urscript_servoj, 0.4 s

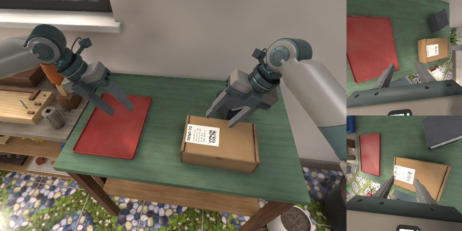R joints 90 23 -72 73 105 -92 38, 688 -46 172, -11 41 -91, 23 -88 -42, 70. L joints 101 61 -85 112 105 -76 70, 583 257 190, 20 -38 -90, 25 -87 43, 70. Torso joints 548. Camera 275 -91 665, 57 29 -77, 42 -91 -3
servoj([1.5693, 0.3975, -1.2546, 1.2781, 1.8264, -1.6065, 0.6715]) # right
rq_move(115) # right
servoj([1.7684, 1.0617, -1.4837, 1.9601, 1.8311, -1.3292, 1.2146]) # left
rq_move(115) # left
set_torso([0.548])

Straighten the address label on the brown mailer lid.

servoj([1.6206, 0.4355, -1.2560, 1.1988, 1.8619, -1.6723, 0.5834]) # right
servoj([1.7700, 1.0614, -1.4828, 1.9585, 1.8331, -1.3315, 1.2140]) # left
set_torso([0.547])
